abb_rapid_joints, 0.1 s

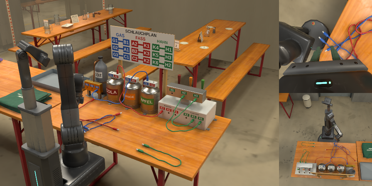R joints -46 12 112 11 63 -81, 274 182 144, -20 4 -98, 84 52 -15, 35. Torso joints 374. Base. Camera -946 -1060 1099, 76 48 -43, 53 -85 -1
MoveAbsJ [-45.8,12.0,111.8,10.8,63.3,-80.5], vmax, fine, tool0;
g_MoveTo 34.7;
Set_torso [373.7];
Set_base [0.0,0.0,0.0];

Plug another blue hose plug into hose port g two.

MoveAbsJ [-47.0,11.4,114.8,11.6,61.0,-96.2], vmax, fine, tool0;
Set_base [0.0,0.1,0.0];
